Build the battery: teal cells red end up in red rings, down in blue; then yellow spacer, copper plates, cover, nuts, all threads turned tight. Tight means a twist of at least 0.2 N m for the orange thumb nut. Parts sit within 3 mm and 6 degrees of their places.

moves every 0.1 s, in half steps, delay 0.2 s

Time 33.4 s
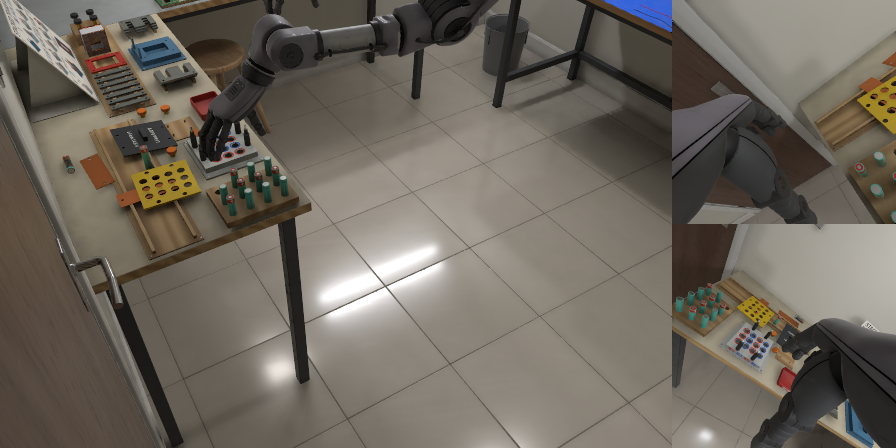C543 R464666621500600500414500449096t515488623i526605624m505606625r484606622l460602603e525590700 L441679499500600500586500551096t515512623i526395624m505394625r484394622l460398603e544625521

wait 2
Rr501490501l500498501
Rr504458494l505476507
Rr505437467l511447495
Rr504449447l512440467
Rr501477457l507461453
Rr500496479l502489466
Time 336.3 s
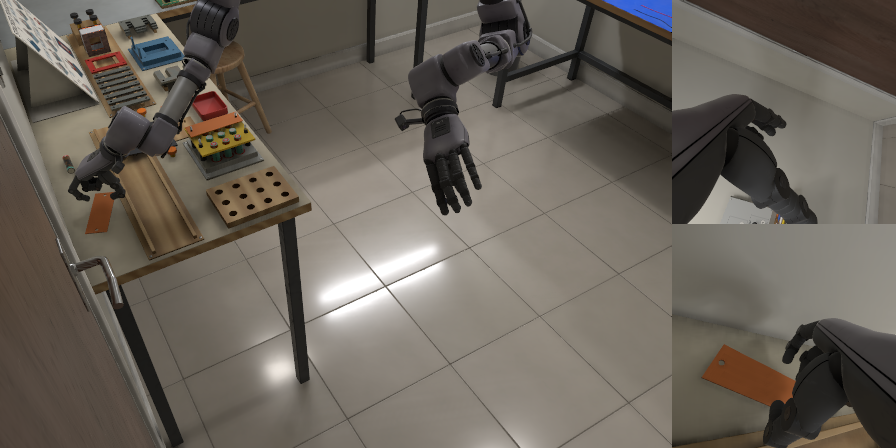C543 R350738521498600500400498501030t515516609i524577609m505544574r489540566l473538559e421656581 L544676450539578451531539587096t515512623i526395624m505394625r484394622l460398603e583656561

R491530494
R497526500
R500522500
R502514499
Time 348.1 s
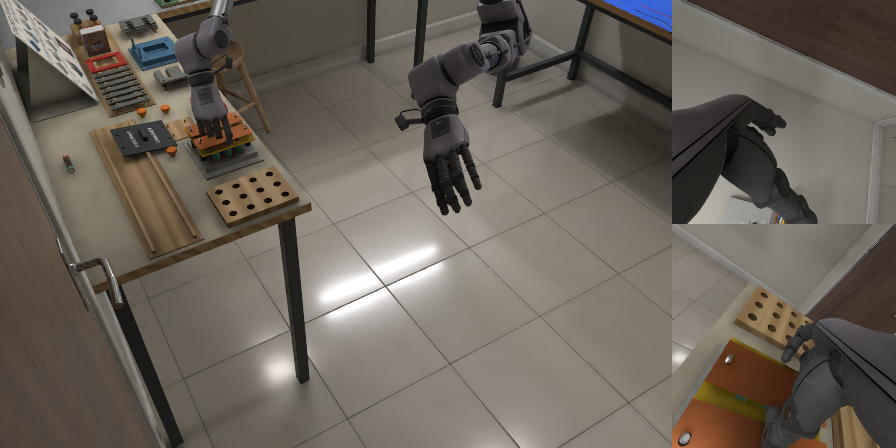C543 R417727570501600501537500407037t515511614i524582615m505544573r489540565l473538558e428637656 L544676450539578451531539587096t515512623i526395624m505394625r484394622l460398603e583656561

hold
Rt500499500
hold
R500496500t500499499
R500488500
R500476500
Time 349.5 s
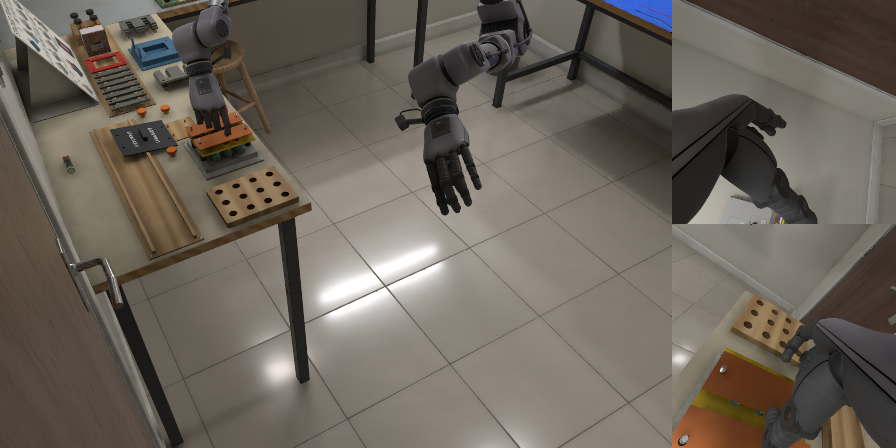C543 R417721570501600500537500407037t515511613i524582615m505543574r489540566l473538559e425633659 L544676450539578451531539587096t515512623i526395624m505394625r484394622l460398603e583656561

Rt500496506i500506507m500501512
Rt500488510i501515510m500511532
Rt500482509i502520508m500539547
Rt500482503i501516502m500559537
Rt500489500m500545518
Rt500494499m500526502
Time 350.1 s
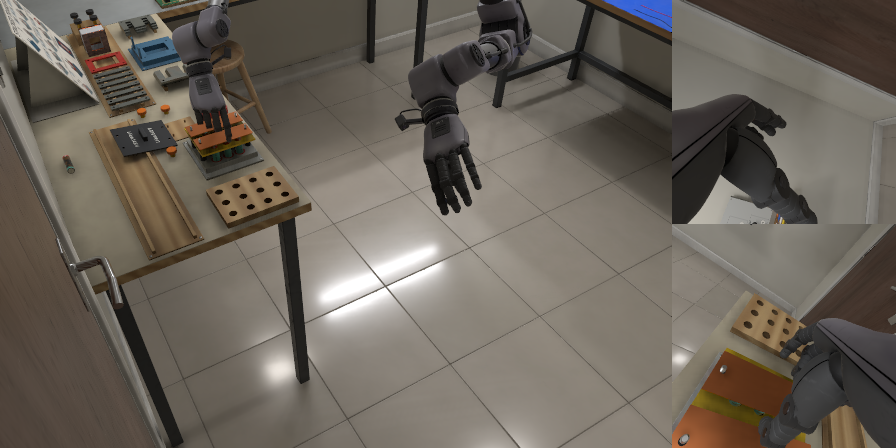C543 R417721570501600501537500407062t515499623i525598625m505554608r489540566l473538559e425633659 L544676450539578451531539587096t515512623i526395624m505394625r484394622l460398603e583656561

Rm500511499
Rm500507500
R498494501500498500500t500504501i500497500m500494500
R494486502500496500500t500507501i499494500m500488500
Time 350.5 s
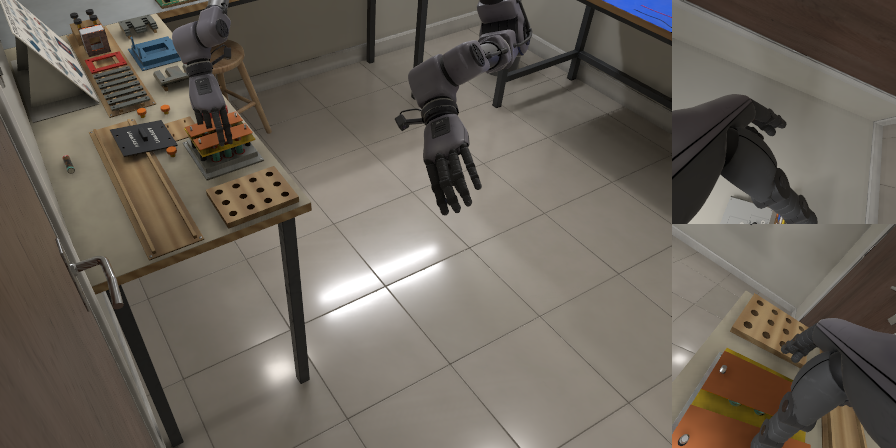C543 R417721570501600500537500407096t515488623i526603625m505603625r489540566l473538559e425633659 L544676450539578451531539587096t515512623i526395624m505394625r484394622l460398603e583656561

R480482507501486502500t500510501i499492500m500488500
R459486515501470502500t500510501i499493499m500491500
R437492522503454500500t500511500i499493499m500491500
R417498529504440502500t500511500i499491500m500490500
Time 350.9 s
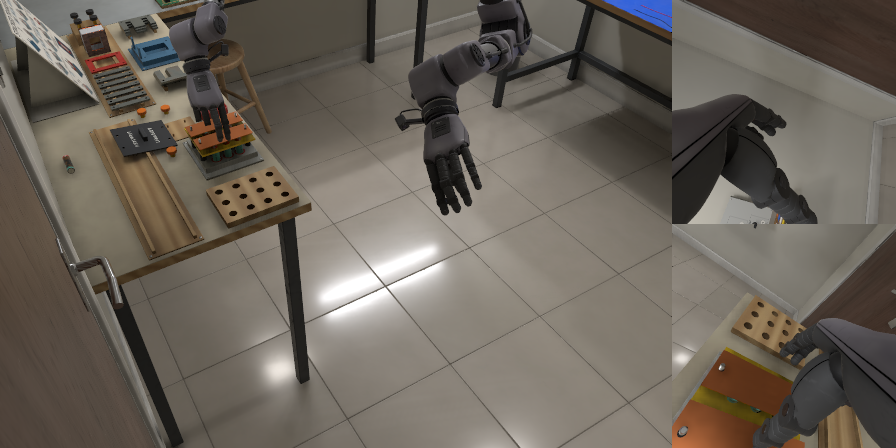C543 R414718571500600501544501410083t515496624i525595626m505593625r489540566l473538559e413627659 L544676450539578451531539587096t515512623i526395624m505394625r484394622l460398603e583656561

R408498531504432505500t500511500i499490500m500489500
R405498533504430505500t500511500i499489500m500489500
R406500535502430503500t500511500i499489500m500489500
R406500535502428503500t500510500i499489500m500489500
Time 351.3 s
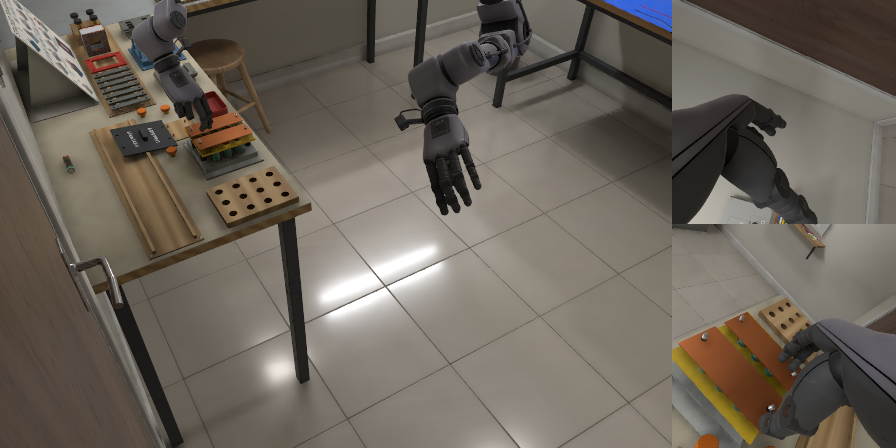C543 R398717577497600503575504435061t515508624i524585626m505583625r489540566l473538559e391616650 L544676450539578451531539587096t515512623i526395624m505394625r484394622l460398603e583656561

R406498535504430505500t500510500i499489500m500495500
R405500536502430506500t500508500i500495500m500496500
R413506534502432506500t500503500i500496500
R425512530502434506500m500499500
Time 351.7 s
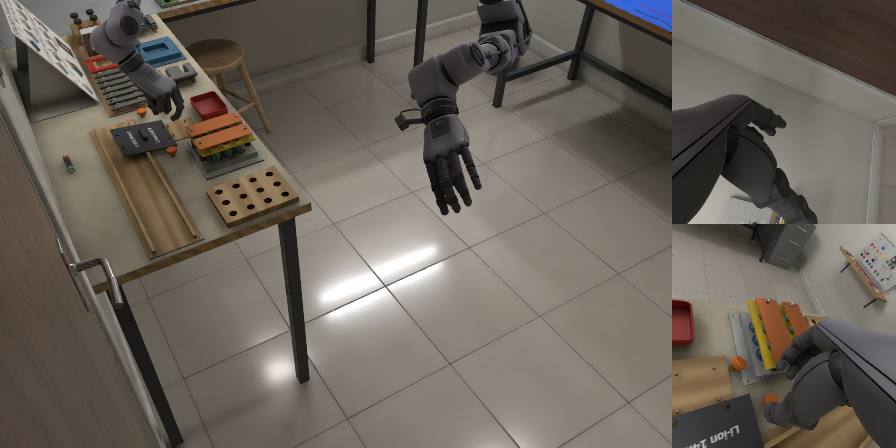C543 R377717584493600501598507482036t515520625i523571626m505570625r489540566l473538559e383615640 L544676450539578451531539587096t515512623i526395624m505394625r484394622l460398603e583656561

R447524522501442504500t500505499i500496499m500496499r500500499
R468542514501450504500t500502500i500499500m500499500r500500501
R488548507501458504500i500501500r500500501
R501538502501472504500r500500501
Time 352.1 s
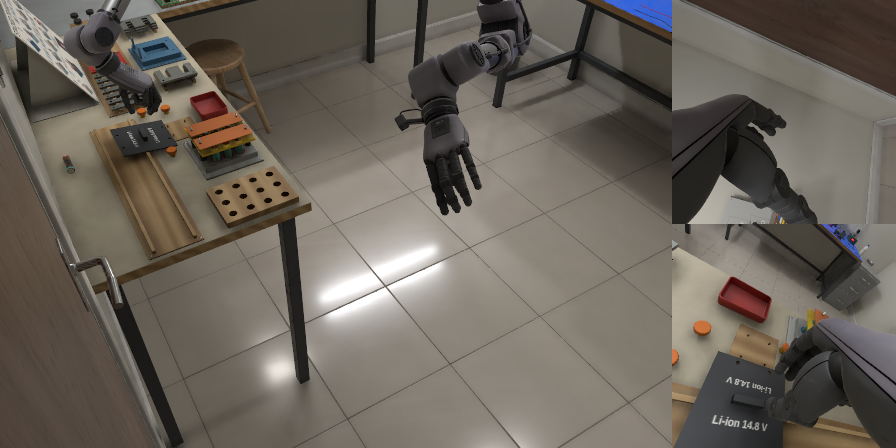C543 R359720591490599495593511534026t515526624i522566625m505567625r489540565l473538559e387628631 L544676450539578451531539587096t515512623i526395624m505394625r484394622l460398603e582656561

R503522500501484504500m500501500
R501510502501494502500
hold
hold
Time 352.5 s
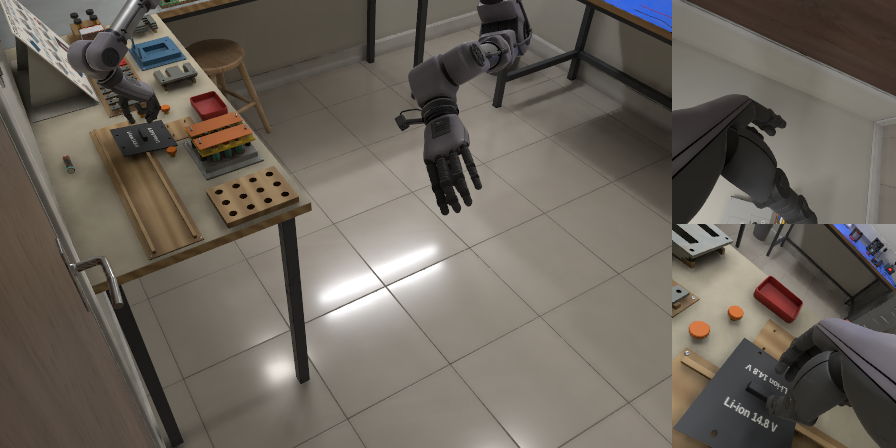C543 R359727591489599493585513551027t515526625i522568625m505568625r489540567l473538559e392635628 L544676450539578451531539587096t515512623i526395624m505394625r484394622l460398603e582656561

hold
hold
R502502499
hold
hold
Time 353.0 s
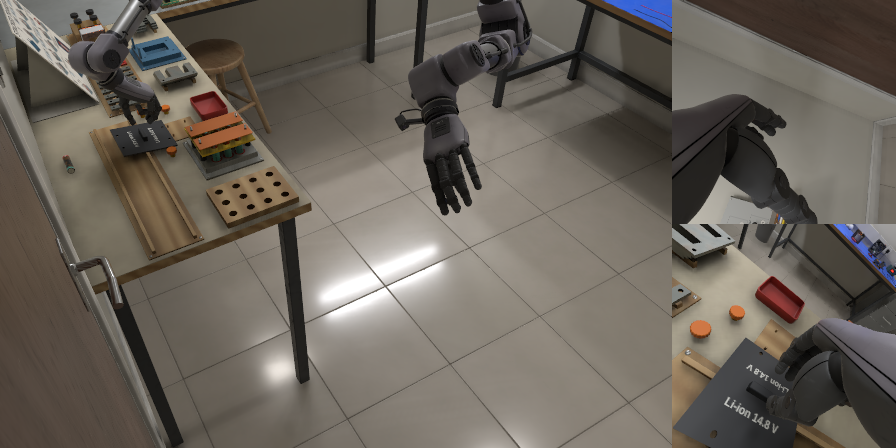C543 R359727591489599493585513551027t515526625i522568625m505568625r489540567l473538559e392635628 L544676450539578451531539587096t515512623i526395624m505394625r484394622l460398603e583656561

hold
R500508500
R500516500
R500526500
R497532500
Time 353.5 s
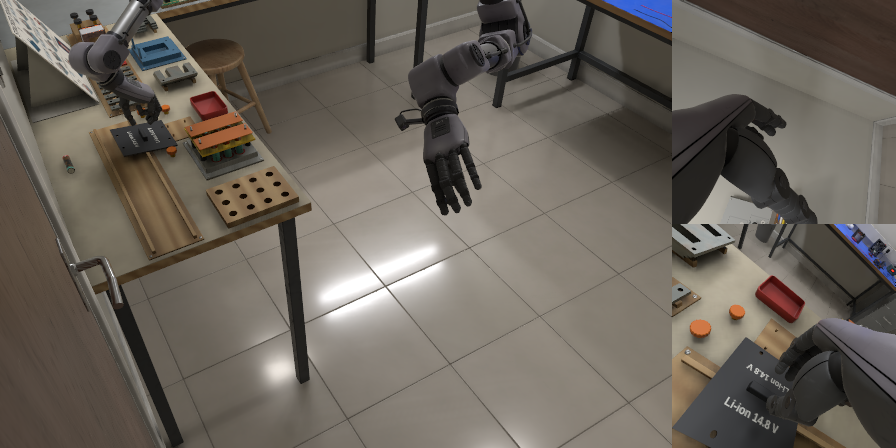C543 R359728591489599494585513551027t515526625i522568625m505568625r489540567l473538559e393636627 L544676450539578451531539587096t515512623i526395624m505394625r484394622l460398603e583656561

R496532498
R497526500
R499520498
R499514498
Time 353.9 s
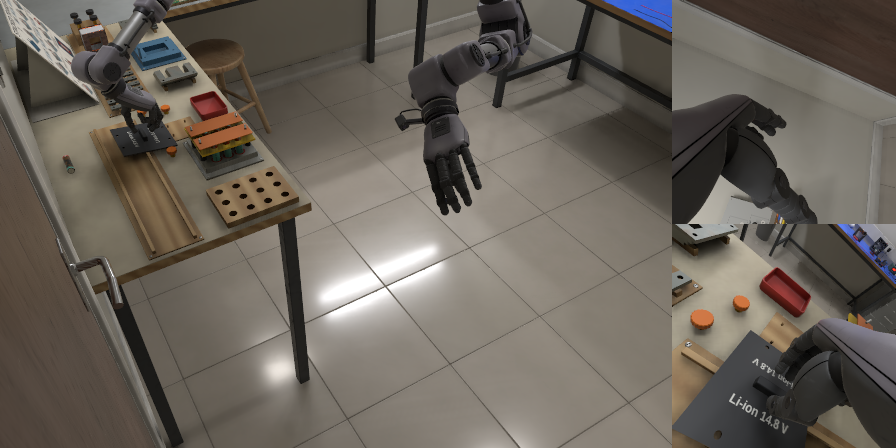C543 R358735591490599493585512551027t515526625i522568625m505568625r489540567l473538559e396641621 L544676450539578451531539587096t515512623i526395624m505394625r484394622l460398603e582656561

R500508500
hold
hold
hold
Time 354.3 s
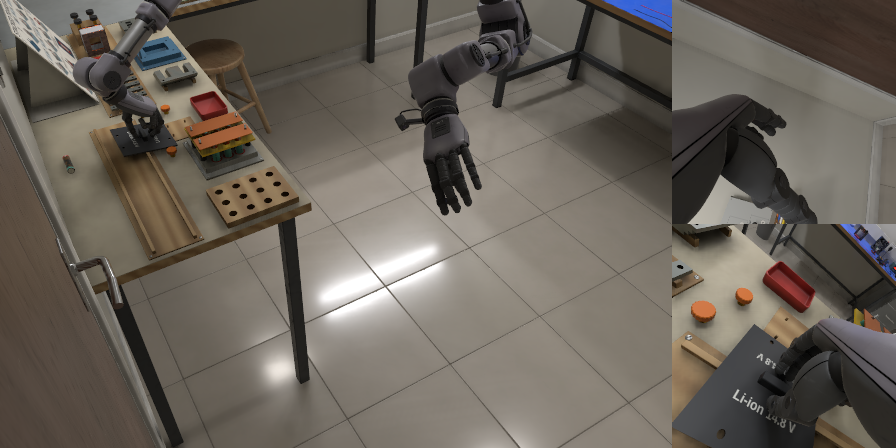C543 R358737590489599493585512551027t515526625i522568625m505568625r489540567l473538559e397643619 L544676450539578451531539587096t515512623i526395624m505394625r484394622l460398603e583656561

hold
hold
hold
R497500500
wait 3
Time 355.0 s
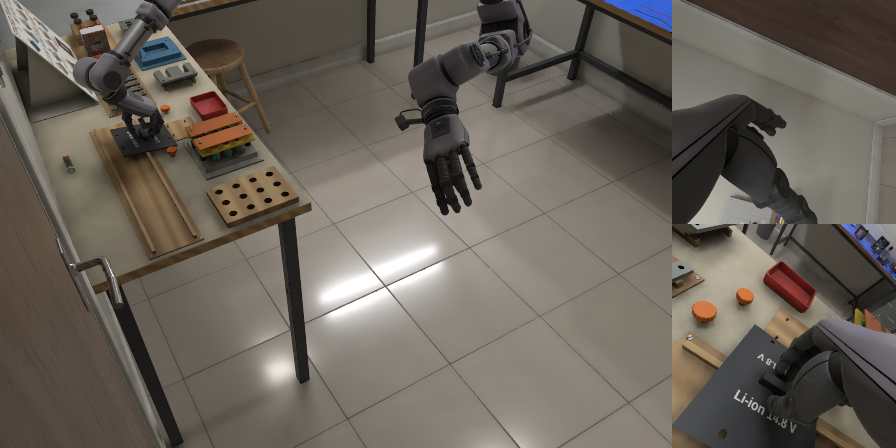C543 R358737591489599493585513551027t515526625i522568625m505568625r489540567l473538559e397643618 L544676450539578451531539587096t515512623i526395624m505394625r484394622l460398603e583656561

Rt500503500i500498500m500499500
Rt500506500i500495500m500495500
hold
Rt500505500i500495500m500495500
Rt500505500i500495500m500495500
Rt500505500i500495500m500495500
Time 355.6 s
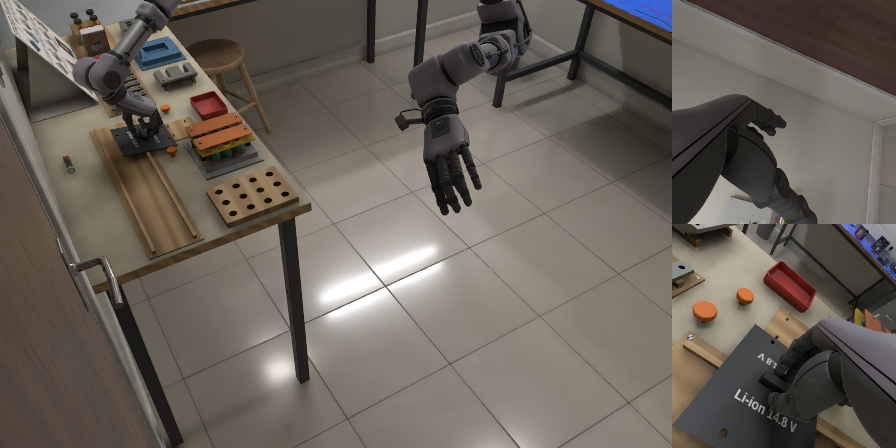C543 R358737591489599494585513551019t515531625i522564625m505564625r489540567l473538559e397643618 L544676450539578451531539587096t515512623i526395624m505394625r484394622l460398603e583656561

Rt500505500i499495500m500495500
Rt500501500i499494500m500499500
Rt500505498i500498499m500498499r500500499
R500500500t501510496i500497498m500497498r500500497l500500498
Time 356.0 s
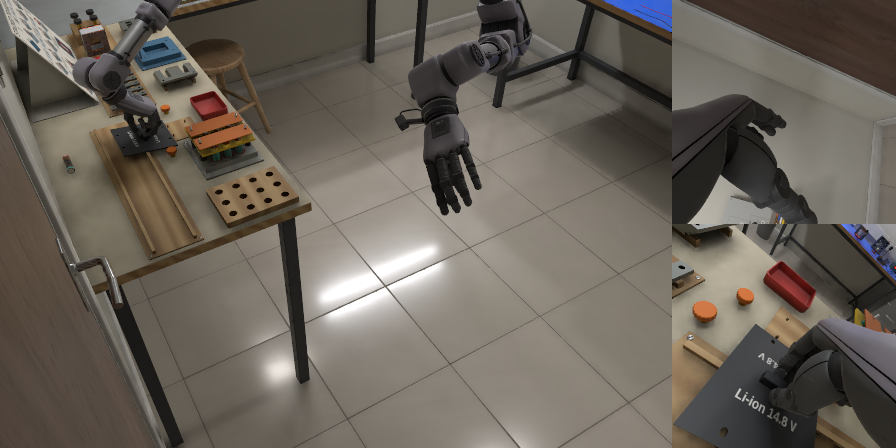C543 R358737591489599494585513551010t515535625i522559626m505559626r489540567l473538559e397643618 L544676450539578451531539587096t515512623i526395624m505394625r484394622l460398603e583656561

Rt502515494i500495497m500495497
Rt502514496r500500497l500500497
R500498500t501512497i499493498m500494498r500500497
R500492500m500494498r500500497l500500498
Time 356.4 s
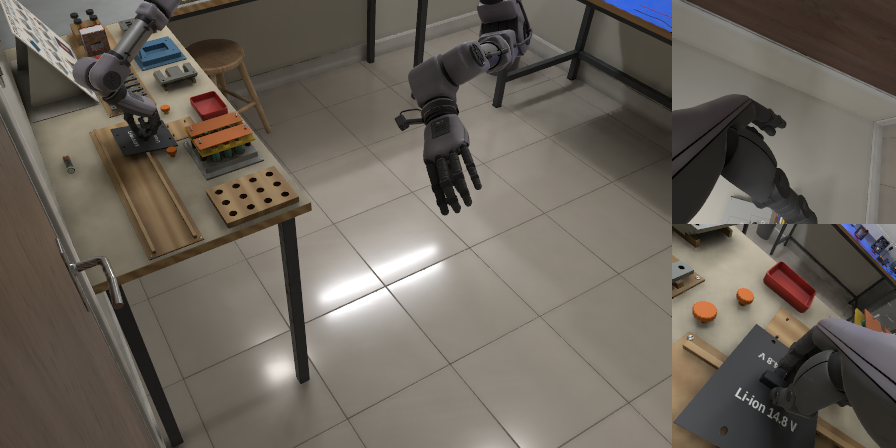C543 R358737591489599494585512551008t515536624i522559625m505559625r489540564l473538557e397643618 L544676450539578451531539587096t515512623i526395624m505394625r484394622l460398603e583656561

R500486500t501512496r500500497l500500498
R499484498
R500484500r500501497l500501498
R500488500
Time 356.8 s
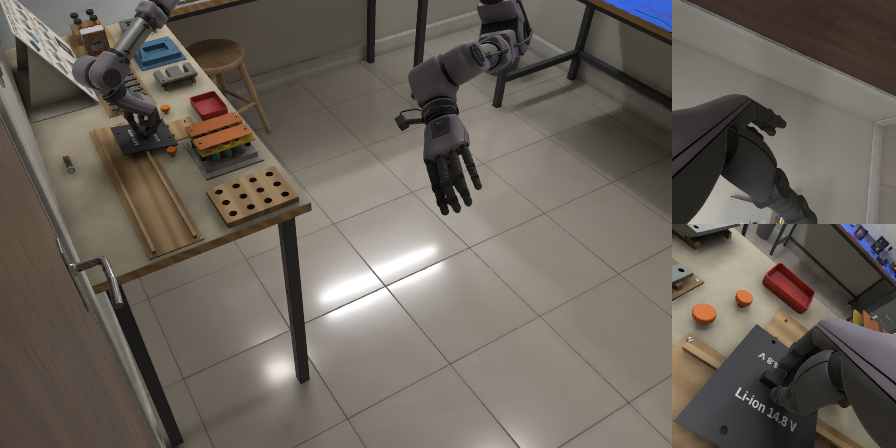C543 R358736591489599494585513551008t515536624i521559626m505559625r489540561l473538555e396642620 L544676450539578451531539587096t515512623i526395624m505394625r484394622l460398603e583656561

hold
Rr500501498l500501498
hold
R500496500
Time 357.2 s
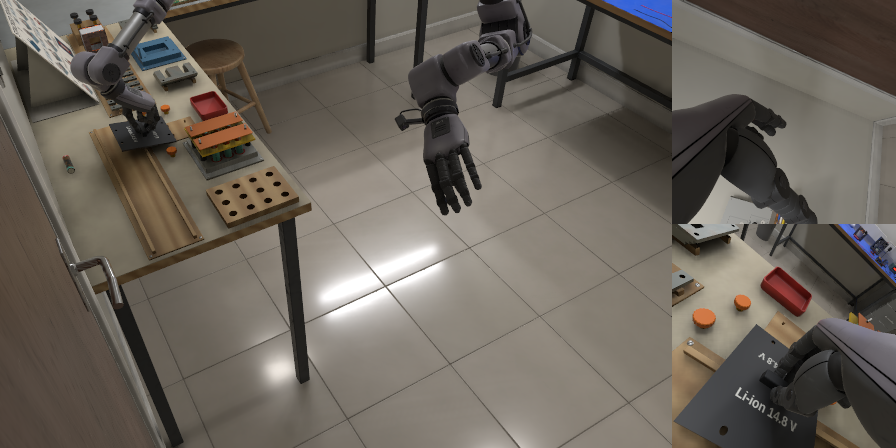C543 R358734591489599494585513551008t515537624i521559626m505559625r488541558l473539553e395640622 L544676450539578451531539587096t515512623i526395624m505394625r484394622l460398603e583656561

R500486500
R498472501
R498448501499500498500
R500428500500500497500
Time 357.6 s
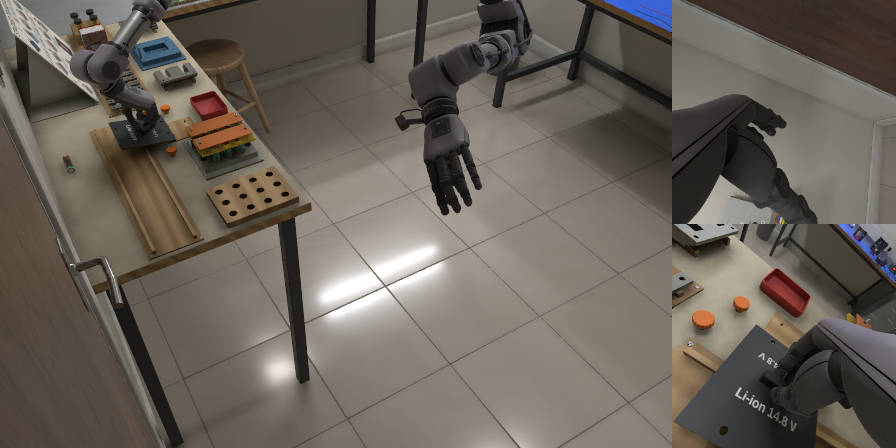C543 R358732590489599494585513551008t515537624i521559626m505559625r488542556l472540552e395640623 L544676450539578451531539587096t515512623i526395624m505394625r484394622l460398603e583656561

R512430496501500494500
R532440489
R562460476500498493500
R585482467501498492500
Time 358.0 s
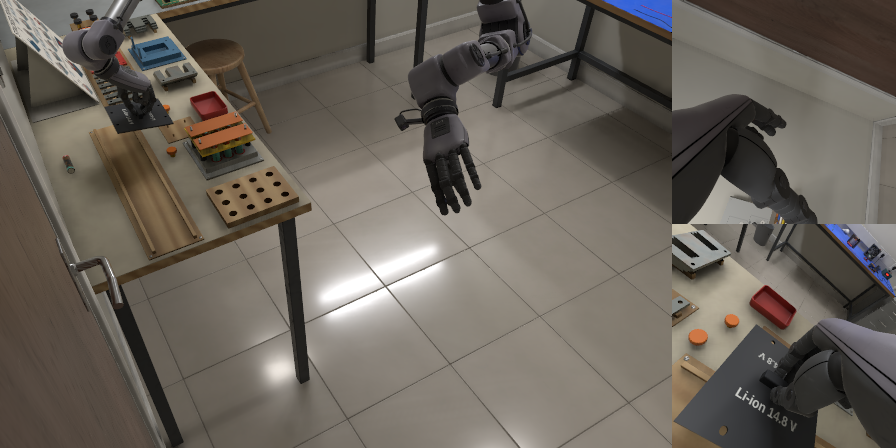C543 R361716589491599494586511551008t515537624i521559626m505559625r488542556l472540552e386625633 L544676450539578451531539587096t515512623i526395624m505394625r484394622l460398603e583656561

R603494461501500492500
R603498461500500493500
R599500462500500493500
R600500461500500493500
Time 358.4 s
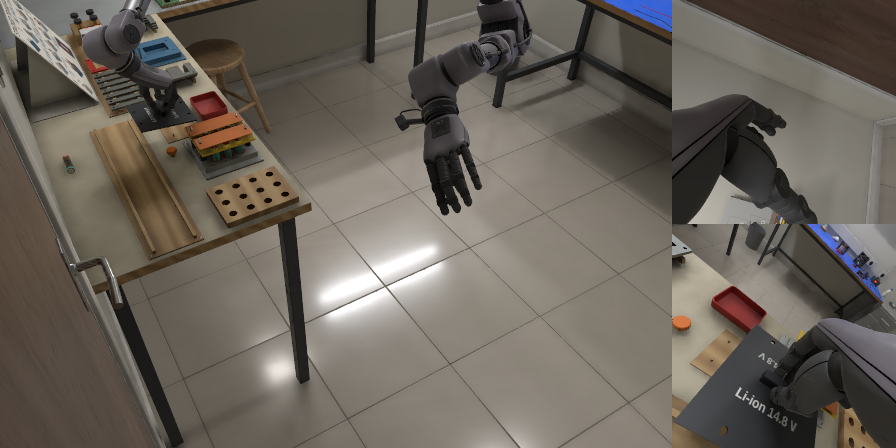C543 R379714583496600494585506552008t515537624i521559626m505559625r488542556l472540552e389628635 L544676450540578451531539587096t515512623i526395624m505394625r484394622l460398603e582656561

R603502461502500493500
R603502461502500493500
R593502464501500494500
R583502468501498494500
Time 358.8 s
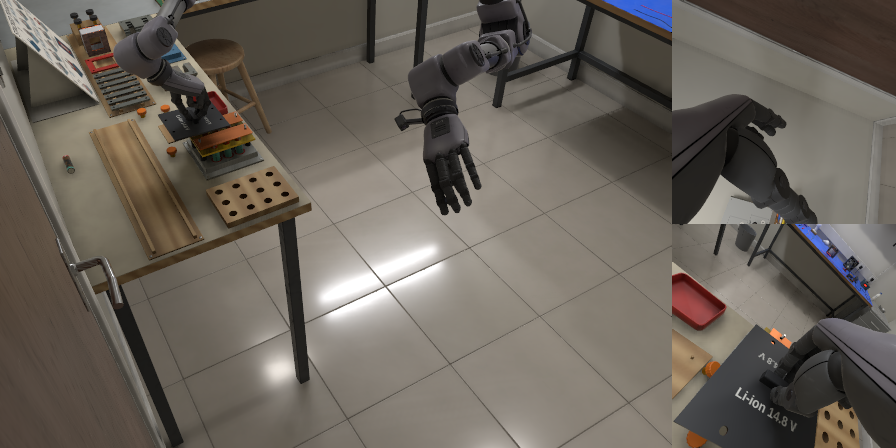C543 R401714574501600495586502552008t515537624i521559626m505559625r488542556l472540552e404642634 L544676450540578451531539587096t515512623i526395624m505394625r484394622l460398603e582656561

R558508477
R530512487500500497500
R512508496
hold
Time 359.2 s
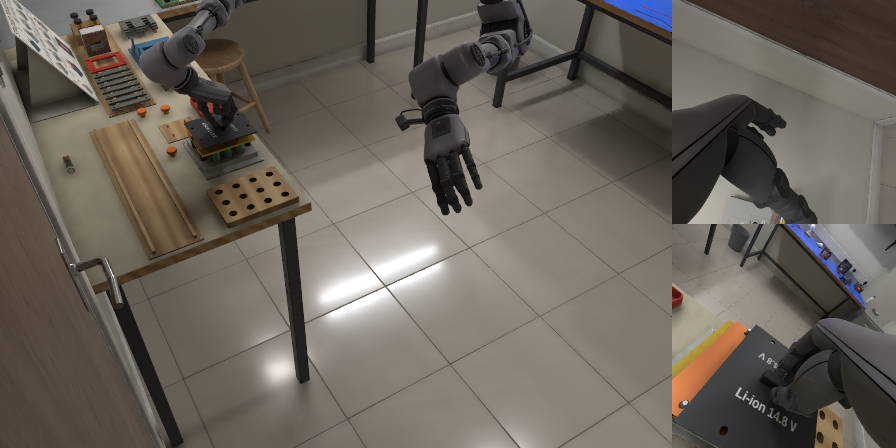C543 R417715568504600495585499552008t515537624i521559626m505559625r488542556l472540552e423653628 L544675450540578451531539587096t515512623i526395624m505394625r484394622l460398603e582656561

hold
hold
R494500509
R488502521503500500500
R482502533506500501500
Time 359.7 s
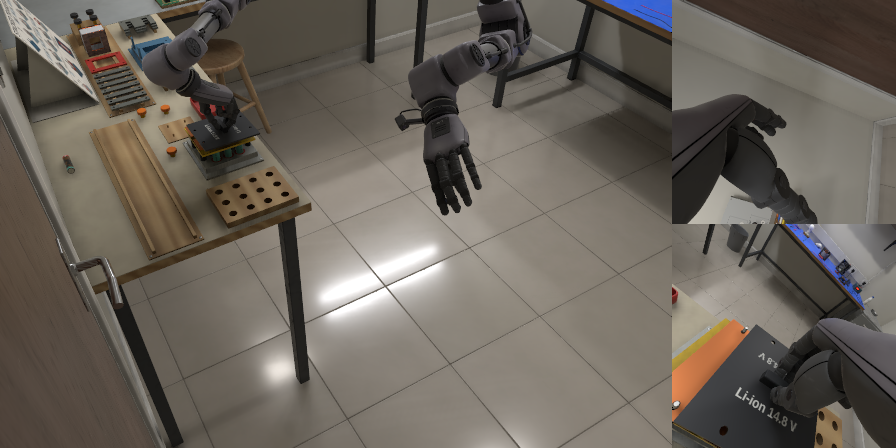C543 R418716568505600495585498552008t515537624i521559626m505559625r488542556l472540552e426654627 L544676450539578451531539587096t515512623i526395624m505394625r484394622l460398603e583656561

R479504538506500501500
R481508534506500501500
R485512524504500502500
R493514510
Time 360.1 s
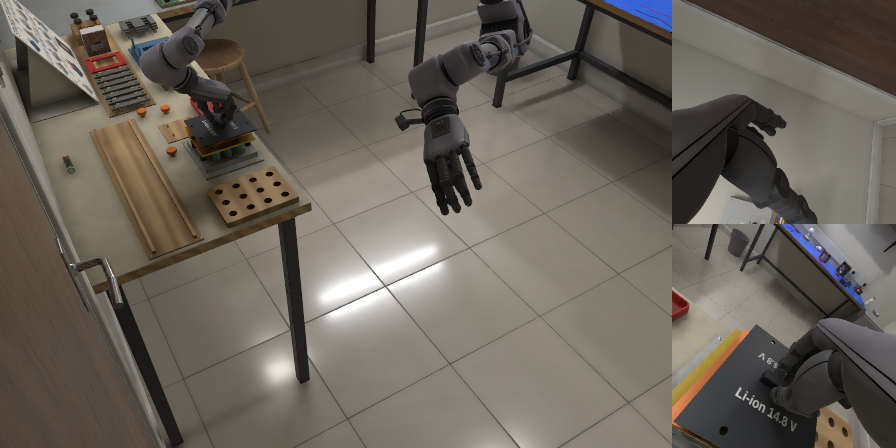C543 R414717576504600499585497552008t515537624i521559626m505559625r488542556l472540552e420650632 L544676450539578451531539587096t515512623i526395624m505394625r484394622l460398603e583656561

R500512503
R502512499
R500512500t502511496r500501499l500501499
R498512501
